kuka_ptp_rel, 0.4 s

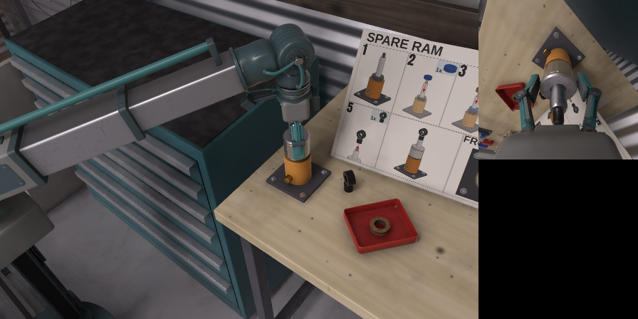R joints -54 100 184 184 0 -99 11, 528 662 998, 0 0 -100, -68 73 0, 66. Torso joints 597. Base. Camera 960 117 1646, -54 47 -70, 74 66 -13

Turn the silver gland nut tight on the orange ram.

PTP_REL {A1 0.04, A2 0.00, A3 0.2, A4 0.2, A5 0.13, A6 -0.11, A7 -48.16}
